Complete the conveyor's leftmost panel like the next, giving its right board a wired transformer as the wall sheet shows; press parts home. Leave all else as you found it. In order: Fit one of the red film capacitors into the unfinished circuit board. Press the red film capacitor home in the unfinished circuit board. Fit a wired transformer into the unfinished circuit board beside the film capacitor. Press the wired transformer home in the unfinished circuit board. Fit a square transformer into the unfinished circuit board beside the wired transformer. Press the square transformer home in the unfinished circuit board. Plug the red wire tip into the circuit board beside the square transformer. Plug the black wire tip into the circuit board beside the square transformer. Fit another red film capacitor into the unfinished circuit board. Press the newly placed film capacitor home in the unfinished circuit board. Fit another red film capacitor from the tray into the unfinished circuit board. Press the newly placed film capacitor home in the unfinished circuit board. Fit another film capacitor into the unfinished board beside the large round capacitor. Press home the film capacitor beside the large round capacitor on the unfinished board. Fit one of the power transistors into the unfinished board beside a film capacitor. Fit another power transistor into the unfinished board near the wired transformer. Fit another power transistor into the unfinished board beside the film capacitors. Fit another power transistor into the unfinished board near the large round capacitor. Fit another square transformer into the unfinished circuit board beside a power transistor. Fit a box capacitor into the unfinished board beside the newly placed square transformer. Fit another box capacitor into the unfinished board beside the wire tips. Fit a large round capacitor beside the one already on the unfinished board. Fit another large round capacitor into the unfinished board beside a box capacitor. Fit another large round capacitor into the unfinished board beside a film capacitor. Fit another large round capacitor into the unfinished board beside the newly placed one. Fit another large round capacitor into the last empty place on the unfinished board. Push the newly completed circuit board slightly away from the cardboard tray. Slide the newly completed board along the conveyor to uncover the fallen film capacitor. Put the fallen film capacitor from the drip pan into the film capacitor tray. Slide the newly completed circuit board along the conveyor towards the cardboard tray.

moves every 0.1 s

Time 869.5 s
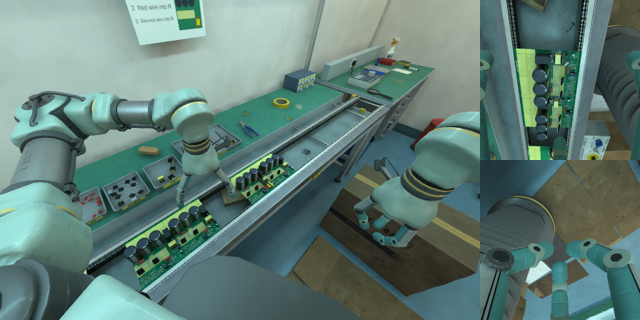C544 R578599296500600500587500451017t500483646i514508646m486508646e633530245 L475604329500600501597500476142t500582647i571459647m429459646e408549321 E522542

L448510513500468500500
L447511514500466500500
L448511516500466500500
L449511516500466501500
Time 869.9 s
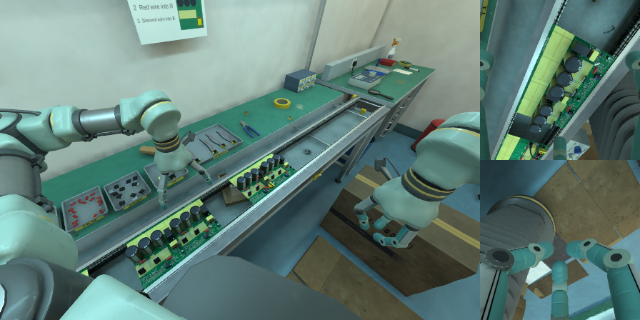C544 R578598296500600500587500452017t500483646i514508646m486508646e633530244 L455608336501600500598499519142t500582647i571459647m429459646e392552309 E522542

L448511516500466501500
L447511516501466501500
L447511517501466500500
L448511517501466500500
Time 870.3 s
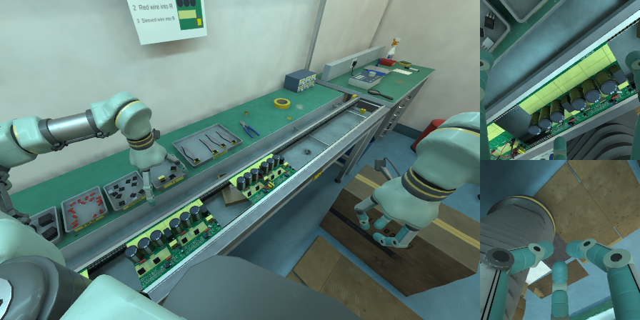C544 R578598296500600500587500451017t500483646i514508646m486508646e634530244 L435613343500600501581500559142t500582647i571459647m429459646e381555296 E522542

L448511516500466500500
L447511516500466501500
L447511517500467501500
L447511517501467501500
